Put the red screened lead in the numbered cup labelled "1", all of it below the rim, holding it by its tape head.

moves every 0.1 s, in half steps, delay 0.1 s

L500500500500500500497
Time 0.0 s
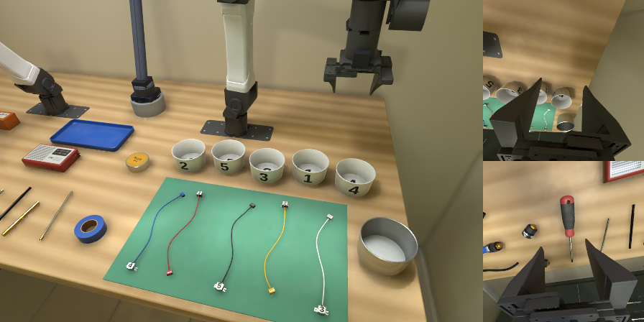C541 R325598378501600502597499475075 L556587403501600500597499475075

L489500496
L473502488497498500493
L446504474494496502500
L419504462491494502493
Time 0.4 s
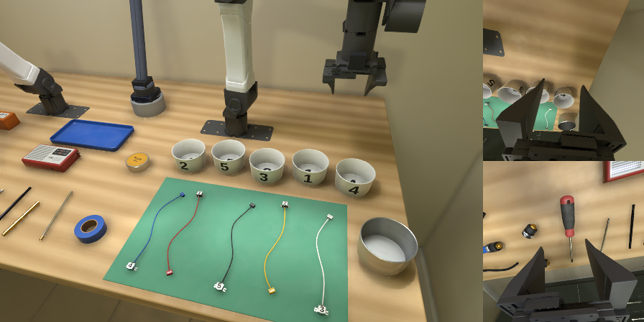C541 R325598378501600502597499475075 L551588401500600498597499477065

L404506453491494502500
L400508454491494502494
L401510456491492502500
L402510460488492501493
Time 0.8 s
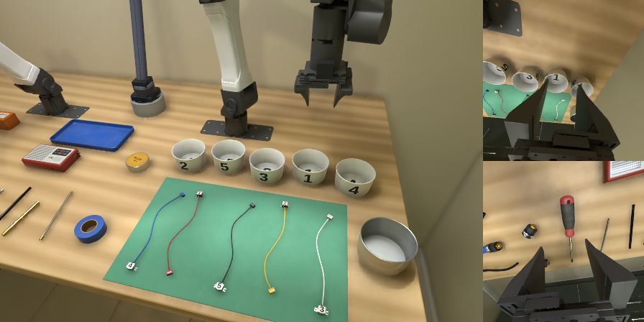C541 R325598378501600502597499475075 L532589391500600493598499481052

L401514458488492501500
L403516457490494503494
L403518457490494503500
L403520457488492501493
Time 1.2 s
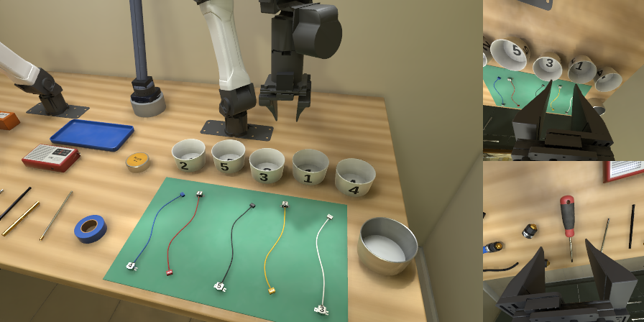C541 R325598378501600502597499475075 L515592383499599486599499484039

L401520458488492501500
L401522458491492502500
L401524458491492502500
L403528457488492501500
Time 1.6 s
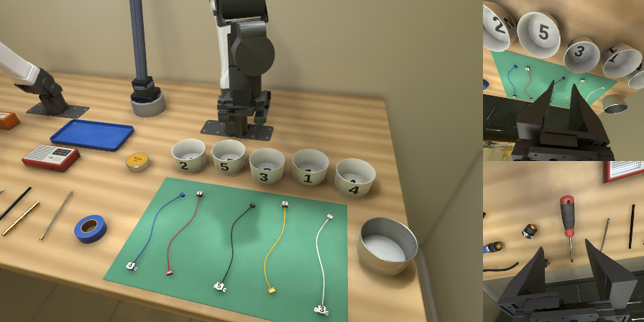C541 R325598378501600502597499475075 L495596374499598479599499489032

L408534458
L412544460497496500500
L424548465499498498500
L441550473
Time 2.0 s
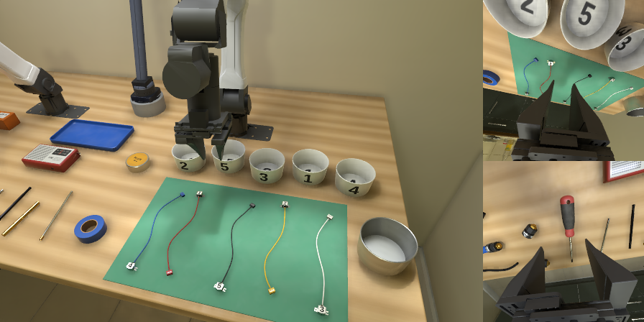C541 R325598378501600502597499475075 L477603365499596474600499492032

L460544481
L479538489
L491528495
hold
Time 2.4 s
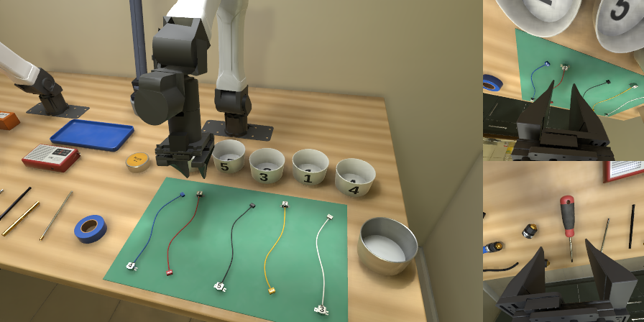C541 R325598378501600502597499475075 L470610362499596473600499492032

hold
L500504500
hold
L500510500
L502522499
L504534499502500499500
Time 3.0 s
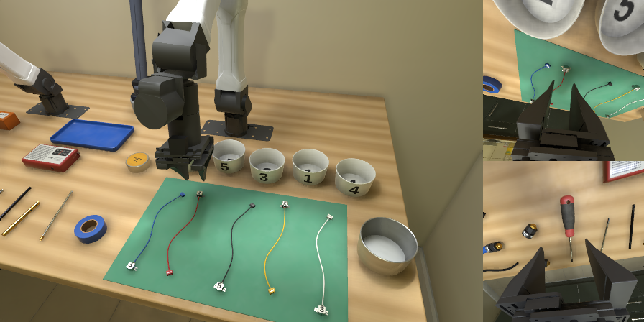C541 R325598378501600502597499475075 L470612362499596473600499492032

L504542499
L503538498
L503530498500500500500
L502522499
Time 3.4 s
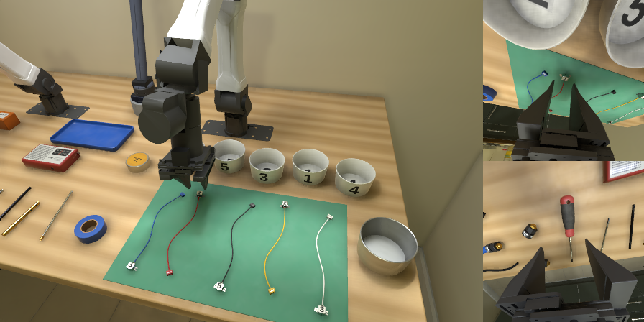C541 R325598378501600502597499475075 L470618361499597474600499492032

L503516500
L503512500
hold
hold
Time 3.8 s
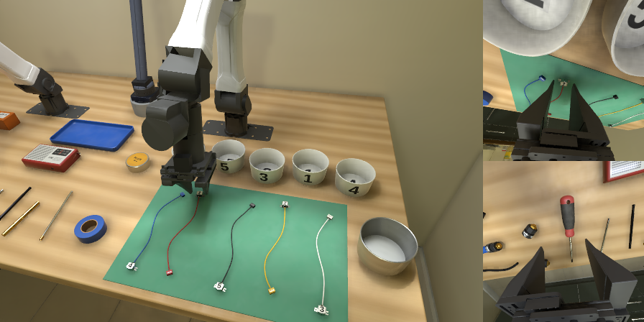C541 R325598378501600502597499475075 L471621361499596474600499492032

L501504502500500500477
hold
hold
L500502500
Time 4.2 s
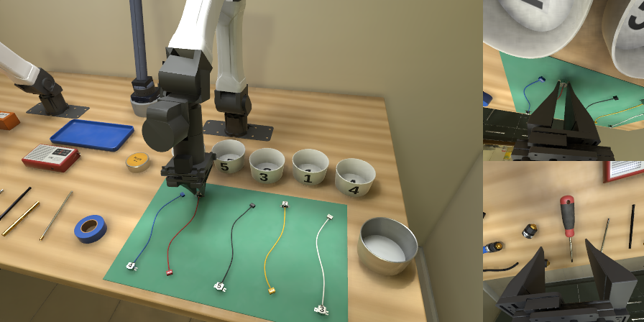C541 R325598378501600502597499475075 L471622361499596474600499492011

L500502500501500502497
hold
hold
L499492498
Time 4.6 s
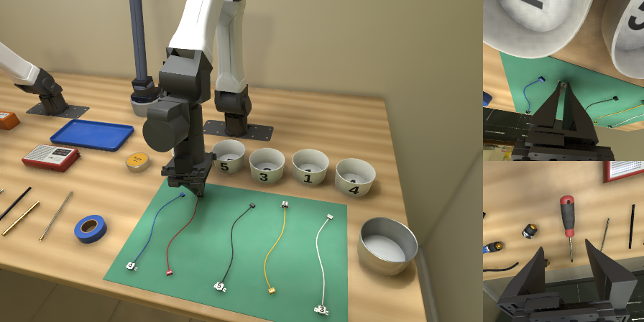C541 R325598378501600502597499475075 L471622361498597474600500492011

L500476497
L501454492500500500500
L499430488
L499410486
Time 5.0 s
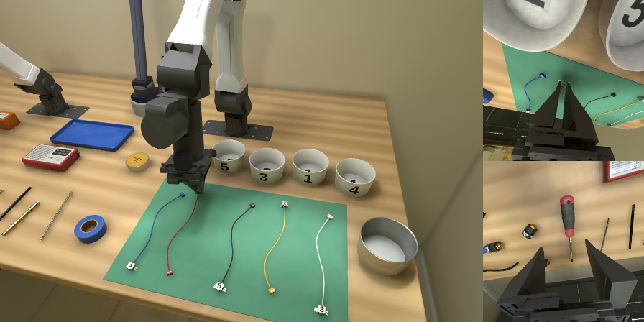C541 R325598378501600502597499475075 L471618361499597475600499493011

L502392486
L507384487
L514382492
L528388501
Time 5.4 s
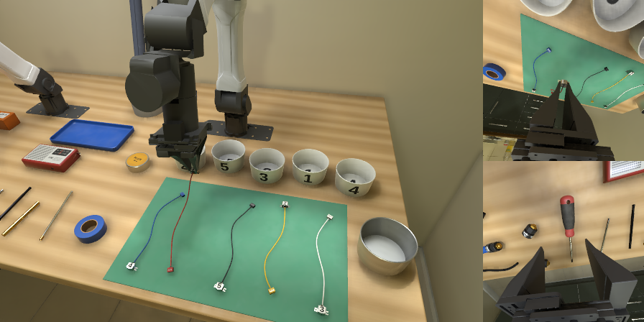C541 R325598378501600502597499475075 L471598358499597474600499492011

L541396511503500500500
L559408523
L573422531500500503500
L585440540494502502500
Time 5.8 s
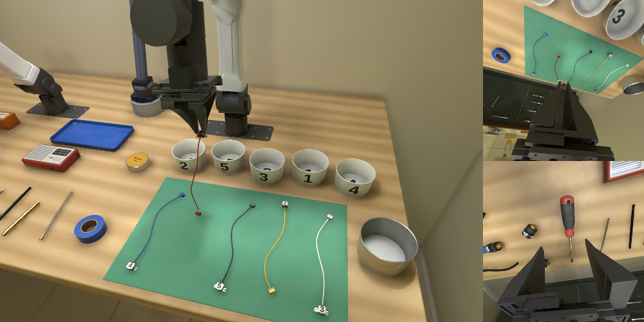C541 R325598378501600502597499475075 L481576360499597475600499493011

L593456547487502500500
L600470546485502497500
L609480541486500496500
L607492543492500493500
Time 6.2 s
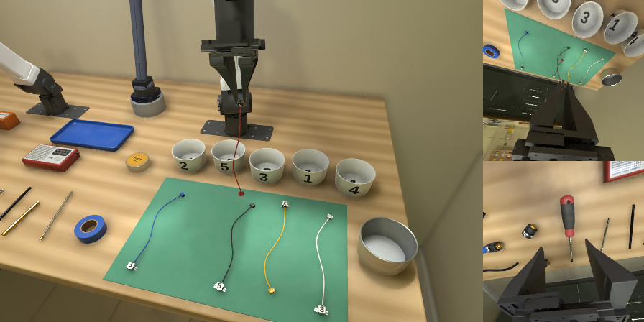C541 R325598378501600502597499475075 L498568367500594467600498493011

L601500550497500490500
L589502557499502488500
L577502559501502489500
L563502557503502490500
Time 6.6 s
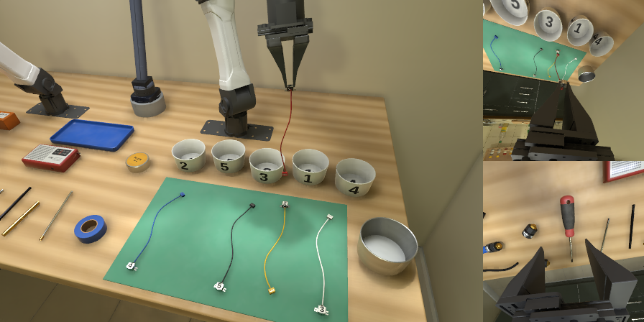C541 R325598378501600502597499475075 L519567376507593463599490494011

L548504551504500492500
L535502541503500495500
L525502529503502498500
L515502519
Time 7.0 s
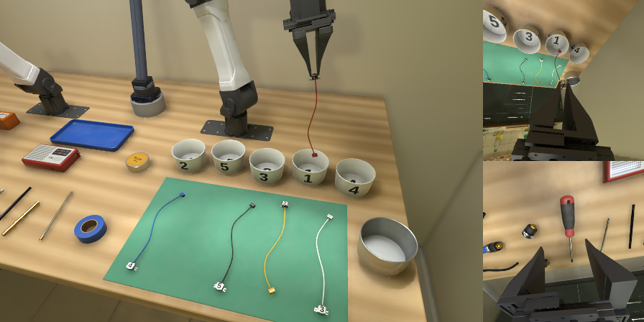C541 R325598378501600502597499475075 L530567386513593465598484494011

hold
hold
L500502500501500502500
hold
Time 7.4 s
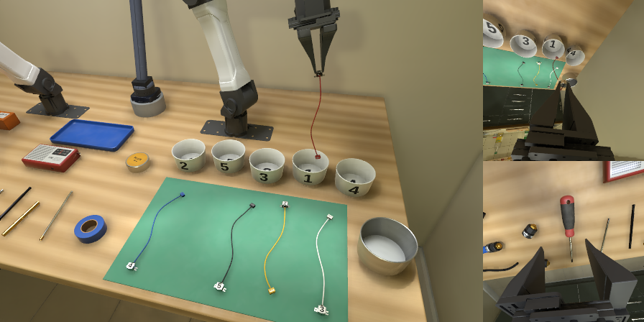C541 R325598378501600502597499475075 L532568388514593466598483493011

L498500501
L498500501
hold
hold
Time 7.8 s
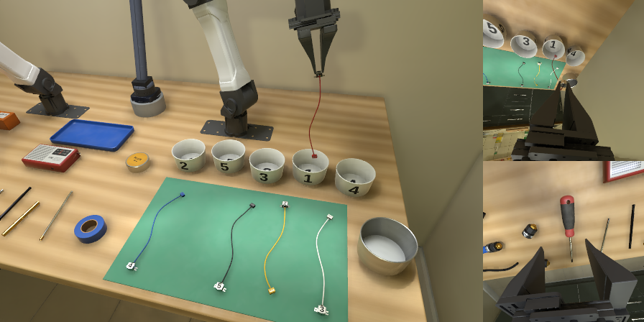C541 R325598378501600502597499475075 L532568388513593466598483493011

hold
hold
hold
hold
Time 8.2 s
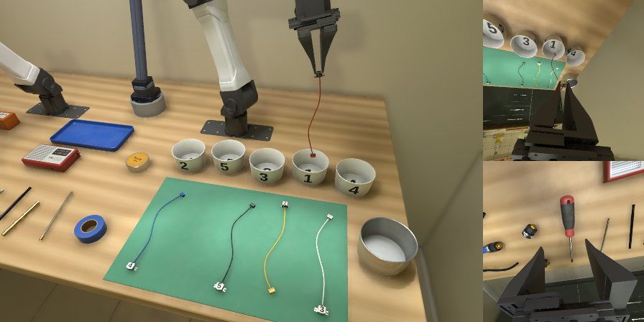C541 R325598378501600502597499475075 L532568388513593466598483493011

hold
L502510503508500501500
L509522508516500500500
L520532512518500504500
L530534515515500509500
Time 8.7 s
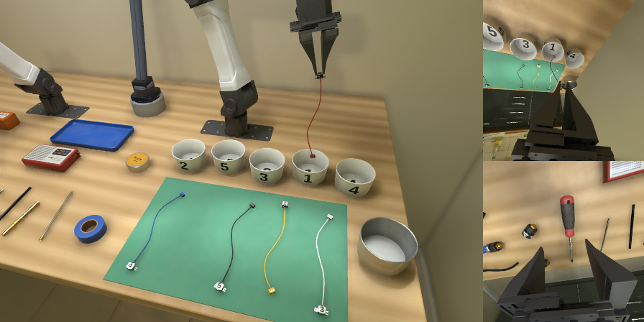C541 R325598378501600502597499475075 L533569388513595471598484492011

L538532513513500510500
L540530515512498509500
L523526510512498506500
L505522503512494503500
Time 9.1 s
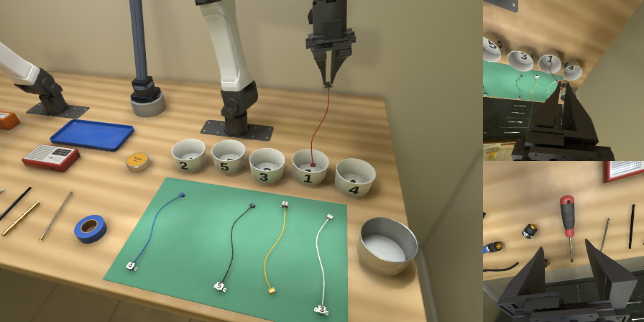C541 R325598378501600502597499475075 L539576391507598480599491492011

L494520502512490503500
L488520501512490503500
L487518500512490503500
L486516498511490504500
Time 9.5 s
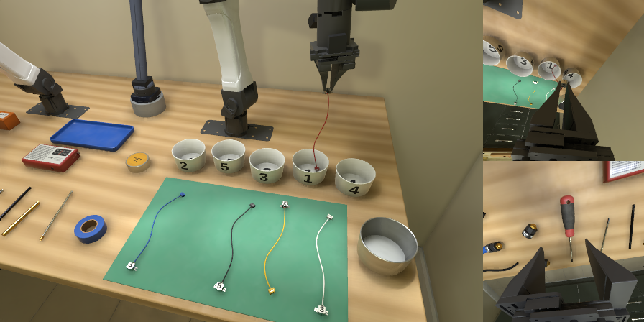C541 R325598378501600502597499475075 L538579392505599488600494496011

L483518498511488504500
L480522500514486504500
L474526500514486504500
L475528497515486506500
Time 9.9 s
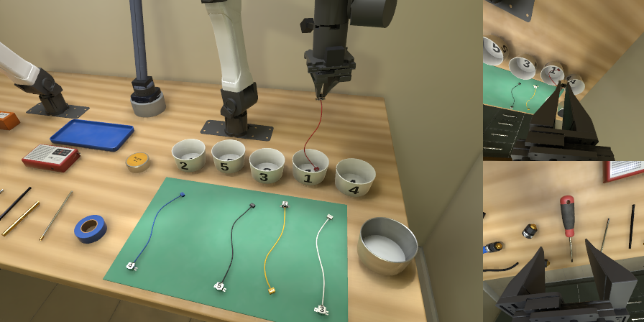C541 R325598378501600502597499475075 L535583392503600496600497504011

L478528495515488506500
L487528490517492505500
L504526482515506503500
L521524475514520502500
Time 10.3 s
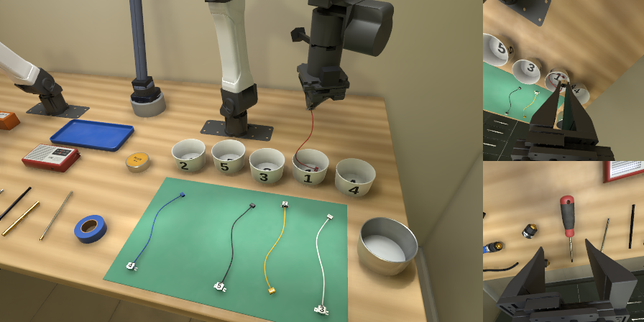C541 R325598378501600502597499475075 L530588390499600507599501511011

L529522472513528500500
L527522473509526498500
L508530481502506499500
L489538489498486497500
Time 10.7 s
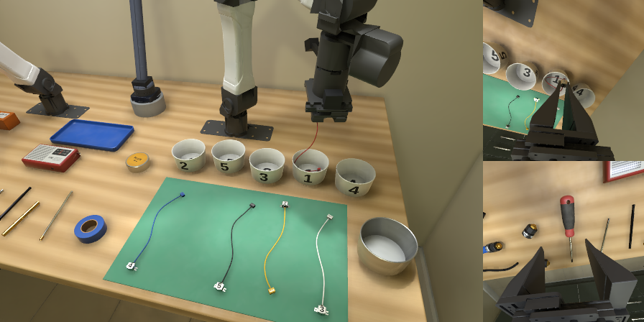C541 R325598378501600502597499475075 L535593386499599515600502496011

L477544493496478498500
L477546490494480499500
L487540480494486499500
L496536470494494499500
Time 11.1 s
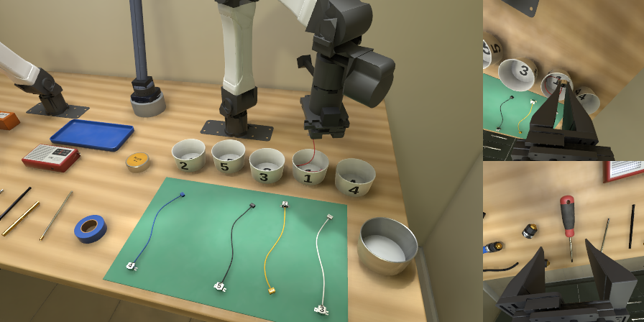C541 R325598378501600502597499475075 L531601384498599513600501507011

L501540469494498499500
L498546478493496501500
L494544489493492501500
L492538493493486501500
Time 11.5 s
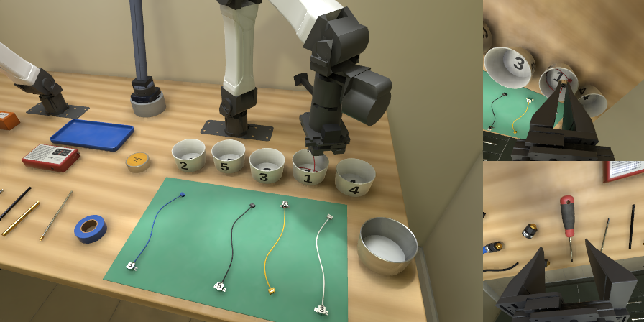C541 R325598378501600502597499475075 L531609379499600507599500511011

L489536496494480499500
L489534499492474499500
L490534500492474499500
L492528499493476498500
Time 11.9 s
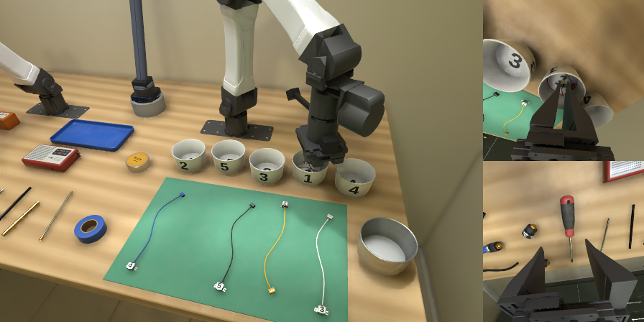C541 R325598378501600502597499475075 L530615378499600503597500523011

L493516498
L496506498496492498500
hold
hold
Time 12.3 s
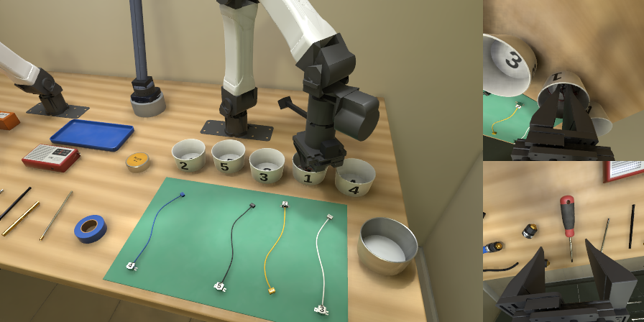C541 R325598378501600502597499475075 L529619378500600501594499533011

L499500498498500501508
hold
L500498497
L502486499
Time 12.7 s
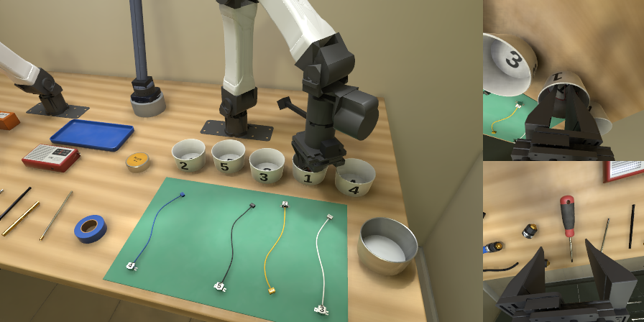C541 R325598378501600502597499475075 L529619378500600501594500534019

L502468499
L500440497
L503416498
L502402499
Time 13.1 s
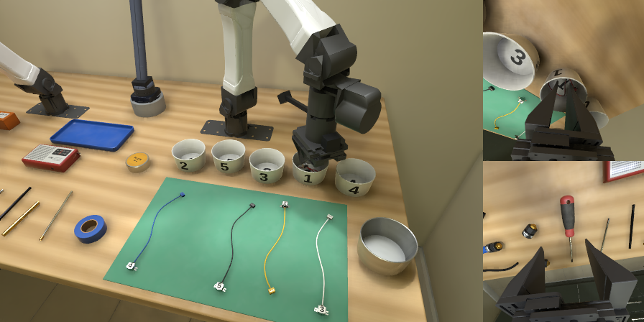C541 R325598378501600502597499475075 L529614378500600501594500534019

L500404500498500501531
L498420501
L500440500
L500464500
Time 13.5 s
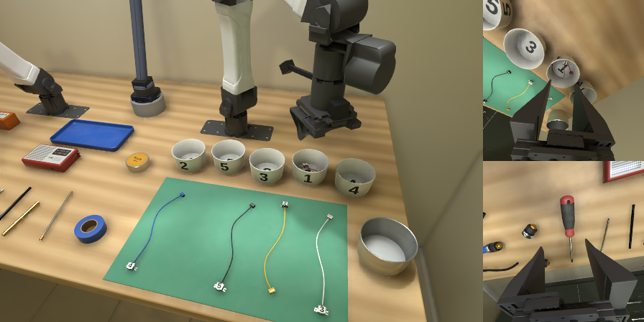C541 R325598378501600502597499475075 L529596378500600500594500534050

hold
hold
hold
hold
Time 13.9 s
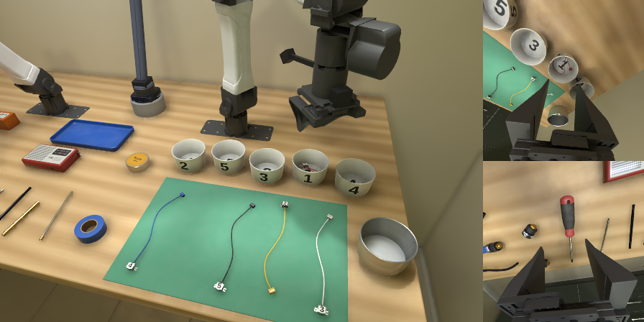C541 R325598378501600502597499475075 L529592378500600500594500534050

hold
hold
hold
hold
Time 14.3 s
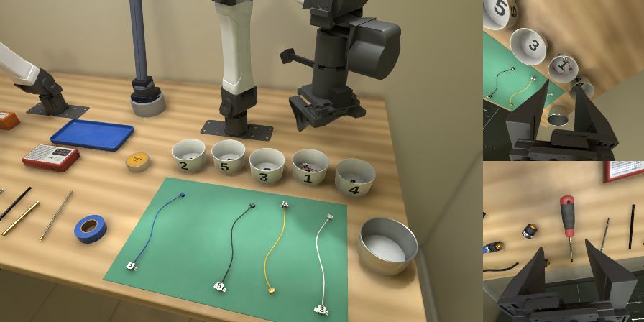C541 R325598378501600502597499475075 L529592378500600500594500534050

hold
hold
hold
hold
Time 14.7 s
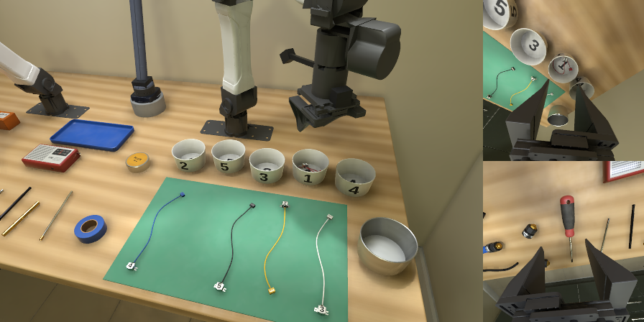C541 R325598378501600502597499475075 L529592378500600500594500534050

done
